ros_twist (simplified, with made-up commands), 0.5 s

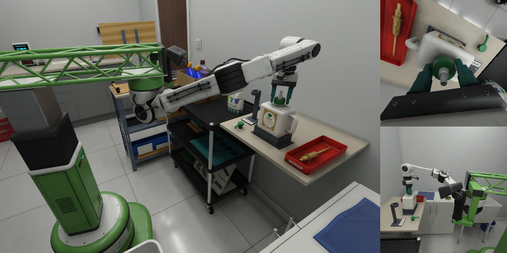R 906 -85 204, 0 0 -100, -78 63 0, 53. Base. Camera 327 -780 553, 19 84 -51, 97 -24 -3

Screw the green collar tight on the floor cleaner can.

twist: {linear: {x: 0.000, y: 0.000, z: -0.001}, angular: {x: 0.00, y: 0.00, z: 1.99}}
gripper: {position: 0.053}
cmd_vel: {linear: {x: 0.000, y: 0.000}, angular: {z: 0.000}}
